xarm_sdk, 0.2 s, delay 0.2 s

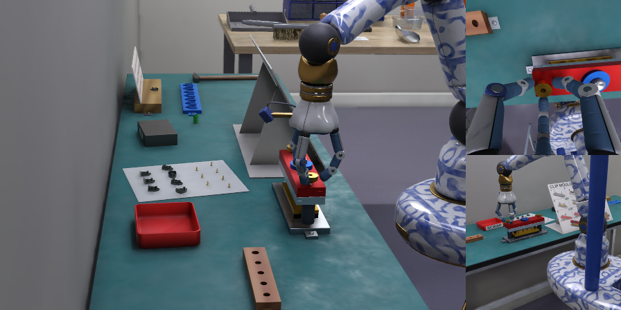R 483 134 116, 1 0 -100, -68 -73 -1, 35, tips 0 -25 146, 22 13 146, -22 13 146. Base. Camera 941 1386 623, -22 -92 -34, -97 23 2
arm.set_servo_cartesian([483.4, 134.3, 115.9, -179.6, -0.3, -42.9])
arm.set_gripper_position(207)
arm.move_thumb(0.0, -25.2, 146.0)
arm.move_index(22.1, 12.5, 146.1)
arm.move_middle(-21.8, 12.9, 146.3)
base.move(0.0, 0.0, 0.0)

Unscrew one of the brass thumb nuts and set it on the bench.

arm.set_servo_cartesian([483.5, 134.5, 115.5, -179.6, -0.2, -35.1])
arm.set_gripper_position(161)
arm.move_thumb(0.0, -21.2, 146.1)
arm.move_index(19.6, 11.0, 146.1)
arm.move_middle(-17.8, 10.9, 146.3)
